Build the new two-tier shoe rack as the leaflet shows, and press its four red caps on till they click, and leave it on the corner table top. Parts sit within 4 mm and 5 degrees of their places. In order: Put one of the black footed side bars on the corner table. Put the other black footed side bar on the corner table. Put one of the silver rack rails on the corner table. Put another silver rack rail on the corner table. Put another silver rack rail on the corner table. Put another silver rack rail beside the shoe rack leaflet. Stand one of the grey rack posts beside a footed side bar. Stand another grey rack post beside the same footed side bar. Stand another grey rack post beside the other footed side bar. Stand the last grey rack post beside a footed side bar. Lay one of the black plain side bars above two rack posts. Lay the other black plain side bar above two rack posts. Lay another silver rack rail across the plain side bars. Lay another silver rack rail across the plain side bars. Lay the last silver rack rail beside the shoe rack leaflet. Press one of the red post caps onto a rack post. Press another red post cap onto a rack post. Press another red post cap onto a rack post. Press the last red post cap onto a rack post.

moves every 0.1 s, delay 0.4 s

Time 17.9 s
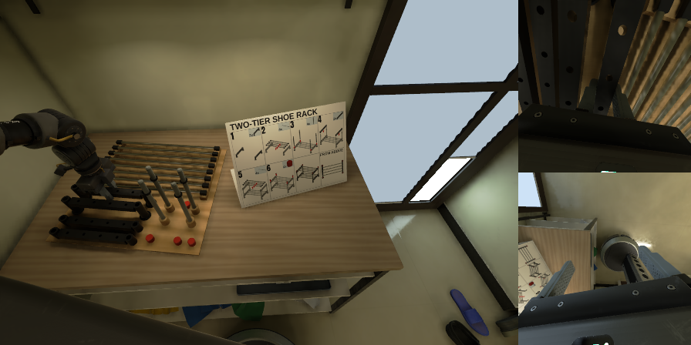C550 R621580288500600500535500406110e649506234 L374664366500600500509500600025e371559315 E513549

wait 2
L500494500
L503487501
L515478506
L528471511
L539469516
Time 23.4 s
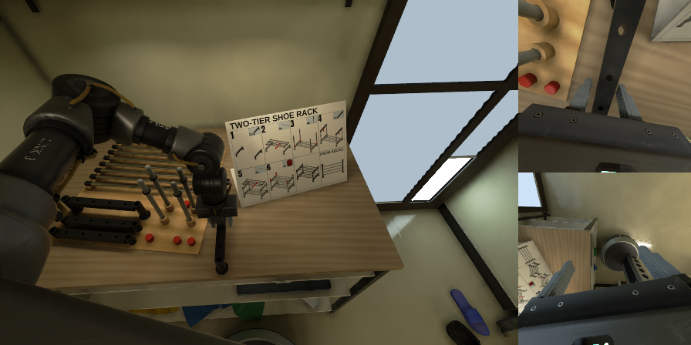C550 R621579288500600500535500406110e648506233 L472665337501600500600499506042e420561342 E513549

L497462499501493501500
L493451499501485502500
L487446498501481502500
L481449496501481502500e483459492
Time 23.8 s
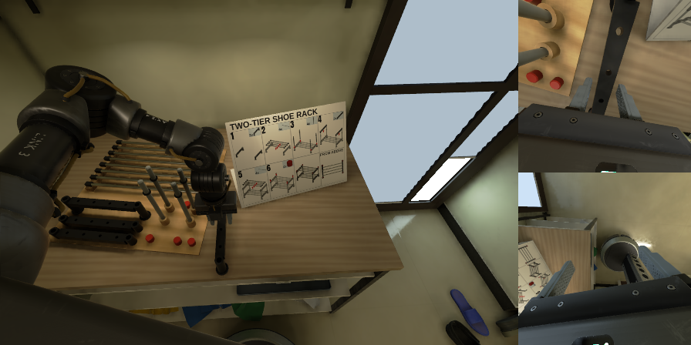C550 R621580288500600500535500406110e649506234 L472657337501600500600499506042e420556342 E513549

L474451497501481502500e477457488
L468454498501481502500e473453483
L464457501501481502500e468458479
L460461503501481502500e463470476
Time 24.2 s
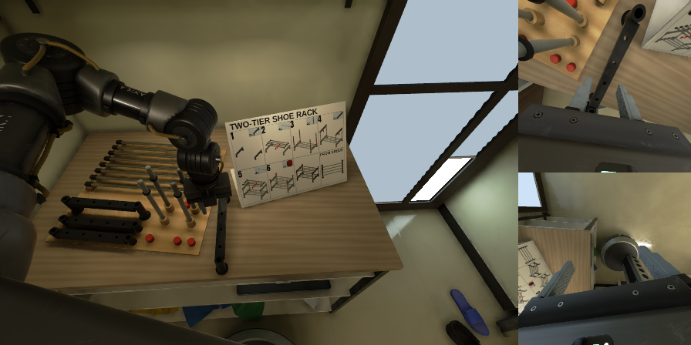C550 R621579288500600500535500406110e648506233 L467636336499600502595501530042e414540340 E513549

L455467507501481502500e458477473
L451474510501481502500e461479471
L448484513501481502500e463488472
L447492515501481502500e463500474
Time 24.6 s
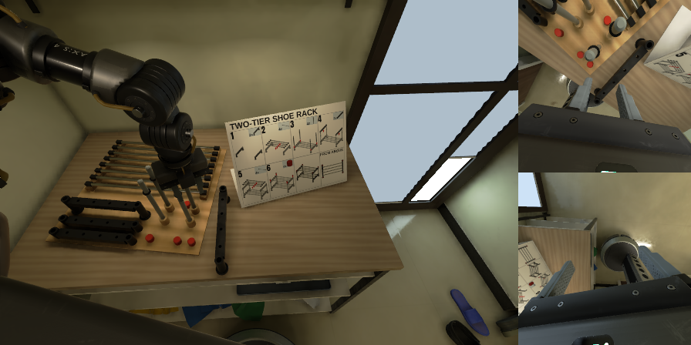C550 R621579288500600500535500406110e648506234 L452618337496600504584502554042e400524332 E513549

L447502516501481502500e464510477
L447511515501481502500e468516480
L449519514502482502500e475519484
L450524513502481502500e479519486
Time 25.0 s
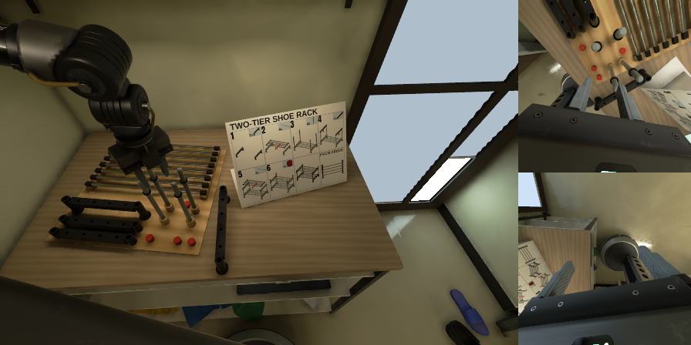C550 R621580288500600500535500406110e649506234 L434611341493600504568502573042e388519323 E513549

L453528511502481502500e482520488
L455531510502482502500e484525490
L456534508502482503500e485527491
L457537507502482502500
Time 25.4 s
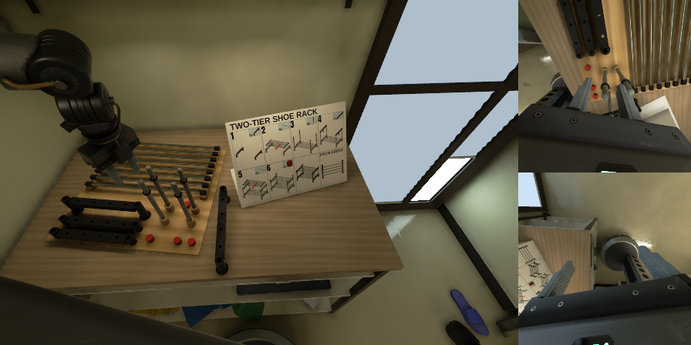C550 R621580288500600500535500406110e649506233 L410617348490599503543502590042e372527312 E513549

L459538507502486502500
L460540506501491501500e491526493
L463540505501496501500e492531494
L467539503e493529494
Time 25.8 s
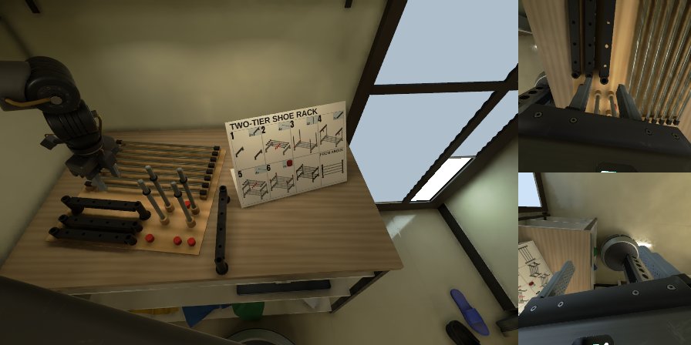C550 R621579288500600500535500406110e649506233 L392631351487599502518501598042e366537308 E513549

L476531502e495521496
Re500501501 L485522502e498516497
L494511501e499509499
L499504500e499505498
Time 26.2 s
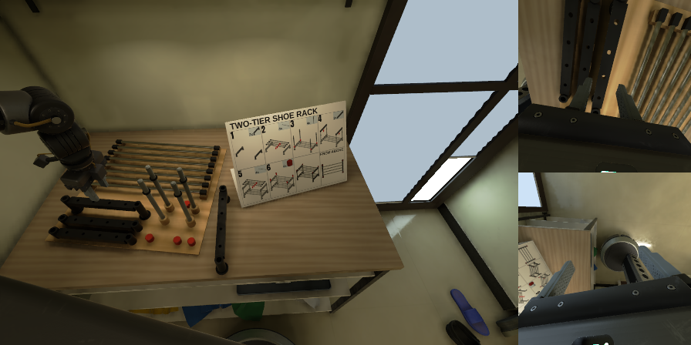C550 R621579288500600500535500406110e649506233 L376647353485599501509501600042e363548306 E513549

Le499501498
hold
hold
hold
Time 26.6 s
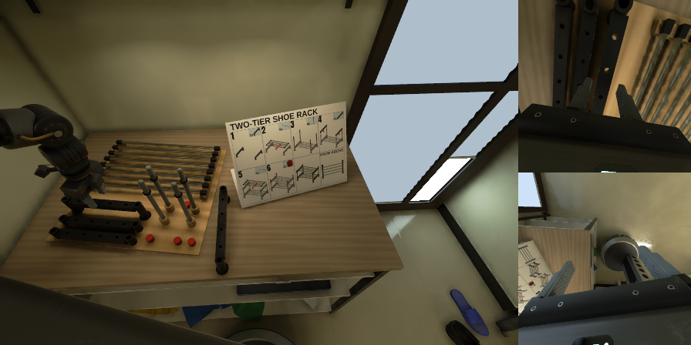C550 R621580288500600500535500406110e649506233 L372653353485599501509500600042e362552305 E513549

L501512500
L501522500
L501525500
L500521500
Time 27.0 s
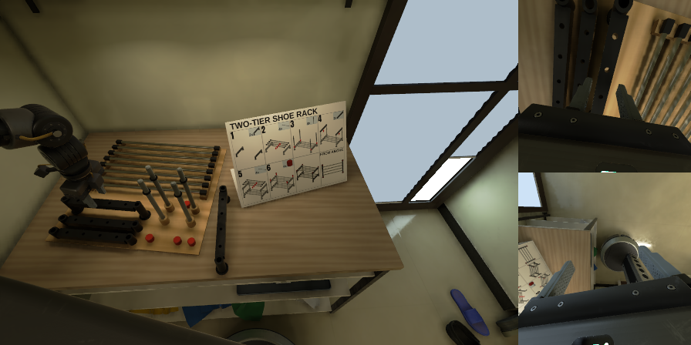C550 R622579288500600500535500406110e649506234 L372653353485599502509500600042e362552305 E513549

L500512499
hold
L500499500
L500499500500500500460
